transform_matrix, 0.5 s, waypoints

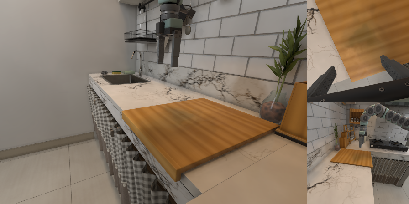R 769 177 1069, 1 0 -100, 0 -100 0, 110. Base. Camera 503 -366 1109, 35 88 -32, 93 -36 4
matrix: 1.000 0.003 0.005 0.769 0.003 -1.000 0.001 0.177 0.005 -0.001 -1.000 1.069; gripper: 0.110
base: 0.000 0.000 0.000

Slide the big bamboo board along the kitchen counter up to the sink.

matrix: 0.974 0.044 0.220 0.793 0.040 -0.999 0.019 0.115 0.221 -0.010 -0.975 1.049; gripper: 0.071
